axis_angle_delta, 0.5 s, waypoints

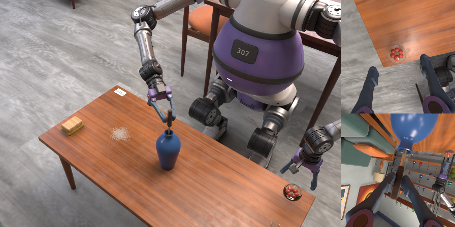R 593 -57 271, 47 81 -35, -87 50 0, 15. L 411 414 118, 0 0 -100, 0 -100 0, 100. Camera 1260 447 1080, -58 -43 -69, -62 79 3

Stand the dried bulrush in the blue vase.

right position: 0.0 0.0 0.0; gripper: 1.3
left position: -0.2 0.6 -2.1; rotation: 0.65 -0.71 0.27 0.2
